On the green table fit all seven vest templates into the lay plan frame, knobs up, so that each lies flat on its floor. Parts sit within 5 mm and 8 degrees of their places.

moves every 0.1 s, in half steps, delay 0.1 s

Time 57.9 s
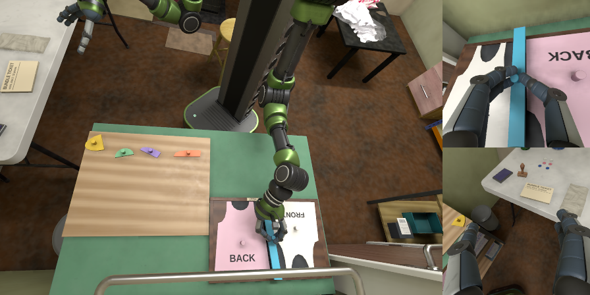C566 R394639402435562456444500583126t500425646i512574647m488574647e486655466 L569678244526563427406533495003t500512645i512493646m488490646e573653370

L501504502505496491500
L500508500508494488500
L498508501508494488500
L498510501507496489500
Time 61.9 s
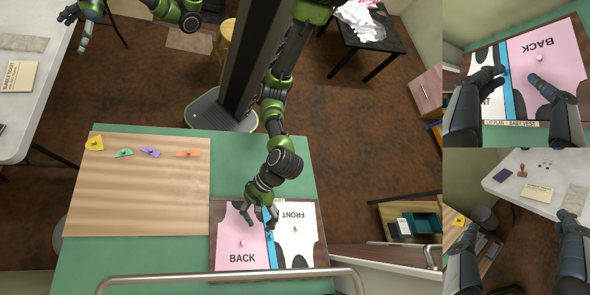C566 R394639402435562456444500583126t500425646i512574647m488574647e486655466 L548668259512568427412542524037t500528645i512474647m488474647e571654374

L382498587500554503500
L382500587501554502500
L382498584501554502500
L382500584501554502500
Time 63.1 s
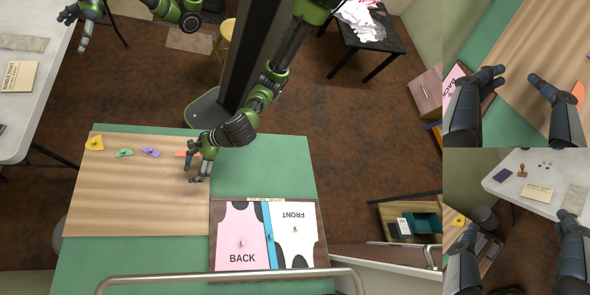C566 R394639402435562456444500583126t500425646i512574647m488574647e486655466 L493667297453567443458540581037t500528645i512474647m488474647e568655382

L383500581501554502500
L386502581501552502500
L393508575501548502500
L404514569501544502500
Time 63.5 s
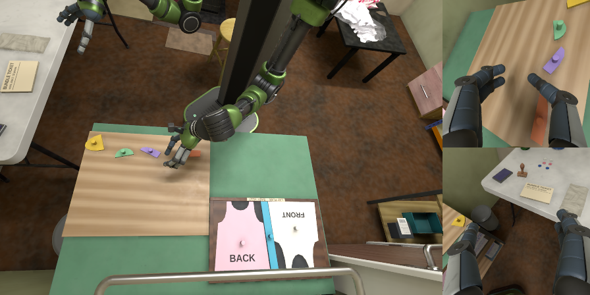C566 R394639402435562456444500583126t500425646i512574647m488574647e486655466 L474668310439567458482540590037t500528645i512474647m488474647e563654378

L421524555501536502500
L438532544501528502500
L462536529501518502500
L480534517
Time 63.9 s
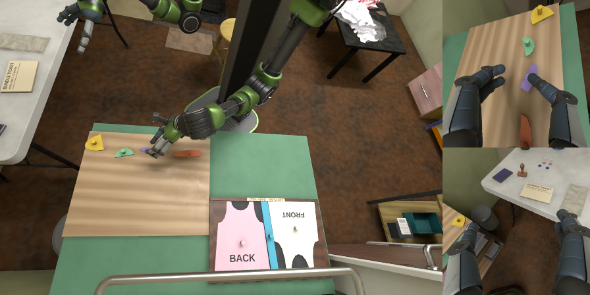C566 R394639402435562456444500583126t500425646i512574647m488574647e486655466 L461672319432567471500539592037t500528645i512474647m488474647e558653376

L494524508500506500500
hold
hold
hold
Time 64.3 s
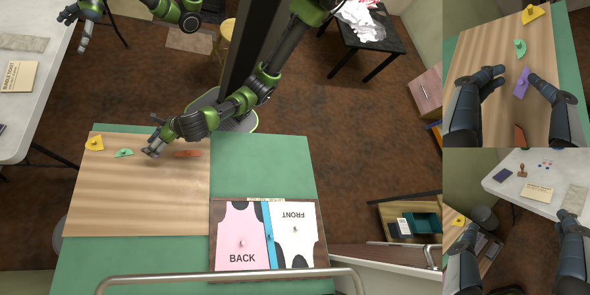C566 R394639402435562456444500583126t500425646i512574647m488574647e486655466 L460676320431567474503539592037t500528645i512474647m488474647e558653376

hold
L503512500501500502500t500496500i500505500m500504500
L503524500i500506500m500505500
L503536500t500496500m500505500
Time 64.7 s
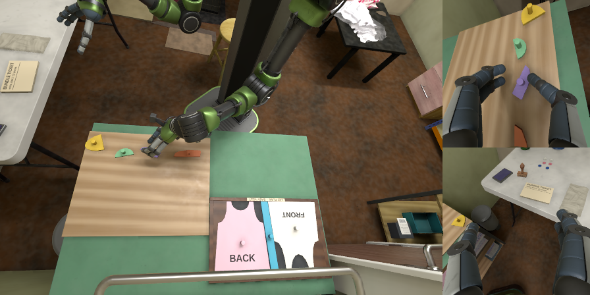C566 R394639402435562456444500583126t500425646i512574647m488574647e486655466 L460677320431567474503539592032t500525645i512477647m488476647e558653377

L503538500t500496500i500506500m500505500
L503534500t500496500i500506500m500505500
L501526502t500496500i500506500m500505500
L501516502t500496500i500506499m500505500
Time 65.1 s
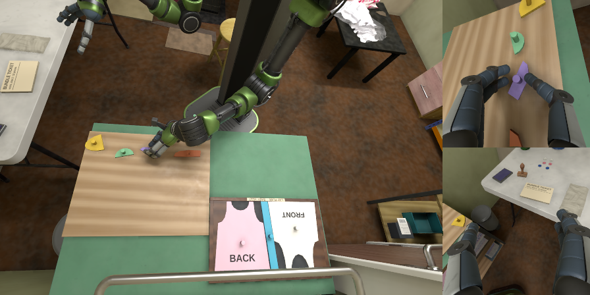C566 R394639402435562456444500583126t500425646i512574647m488574647e486655466 L460683320431567474503539592021t500521645i512483647m488482647e559653377

L501508502t500496500i500506499m500505500
Lt500496500i500506500m500505500
Lt500496500m500505500
Lt500496500i500504500m500505500
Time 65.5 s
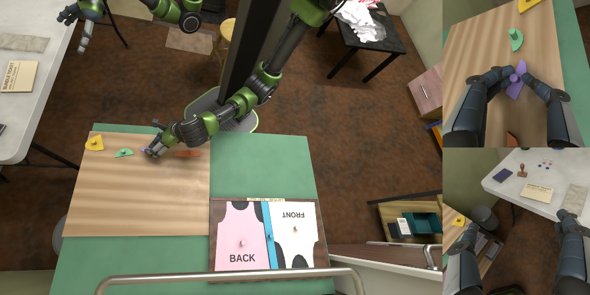C566 R394639402435562456444500583126t500425646i512574647m488574647e486655466 L460684320431567474503539592012t500517645i512489647m488487647e560653378

Lt500501500i500506500m500501500
hold
Lt500499499i500501499m500502499
Lt500494499i500503498m500505499
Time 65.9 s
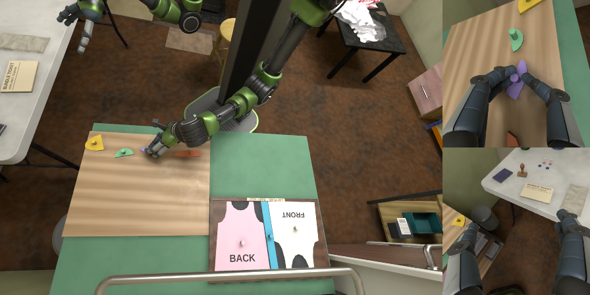C566 R394639402435562456444500583126t500425646i512574647m488574647e486655466 L460684320431567474503539592011t500518645i512492647m488488647e560653377

Lt500491498i500505497m500507498
hold
Lt500492497
L500498500t500491496i500506497m500507497
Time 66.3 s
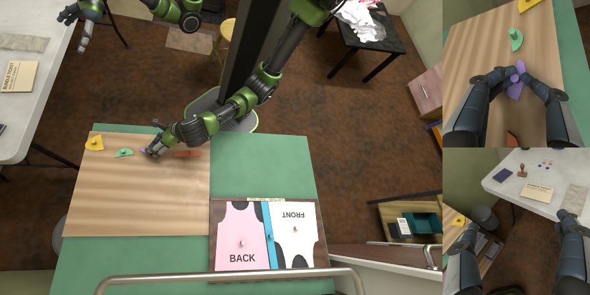C566 R394639402435562456444500583126t500425646i512574647m488574647e486655466 L460684320431567474503539592008t500516646i512492646m488489647e560653378

L500484500t500490496m500508497
L503464500500498500500
L513442494500492500500
L527430488501484502500t500496499i500503499m500505498
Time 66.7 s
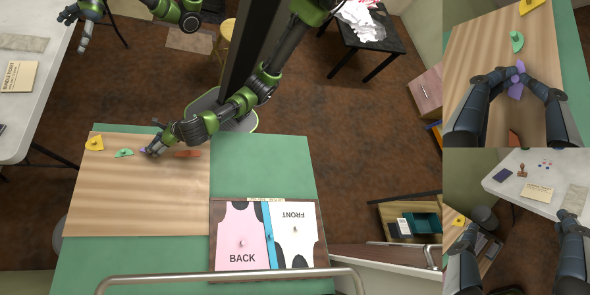C566 R394639402435562456444500583126t500425646i512574647m488574647e486655466 L460680320431567473502538592004t500513644i512494645m488490646e559653377

L549436478503472500500
L567452468504462502500
L580470462504454502500
L585482459504450502500
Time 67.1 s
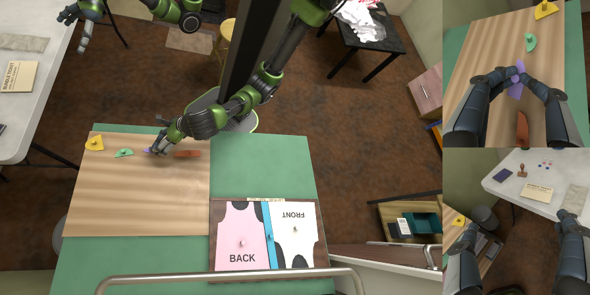C566 R394639402435562456444500583126t500425646i512574647m488574647e486655466 L471671314437568461482536591004t500513645i512494645m488490646e563654380

L587488457504450502500
L587494457504450502500
L588496456503448503500
L587498457501448502500
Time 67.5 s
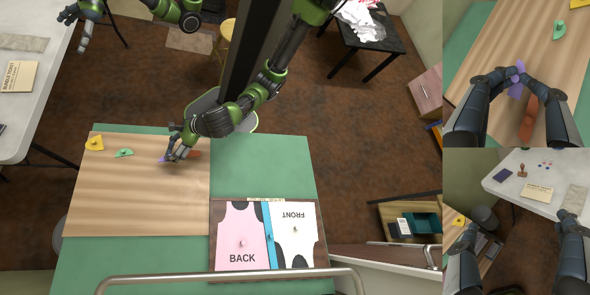C566 R394639402435562456444500583126t500425646i512574647m488574647e486655466 L482670308448568449461534585004t500513645i512494645m488490646e569655385

L588498459501448502500
L588500459503448503500
L587498457503448503500
L588498456503448503500
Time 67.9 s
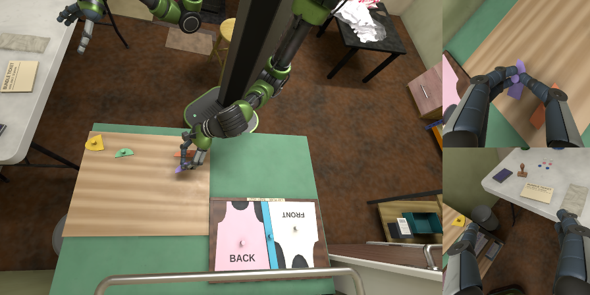C566 R394639402435562456444500583126t500425646i512574647m488574647e486655466 L496670301463568437438532572004t500513645i512494645m488490646e573656391

L587498454503448503500
L587500457501448504500
L585498456500448503500
L587498457500448503500
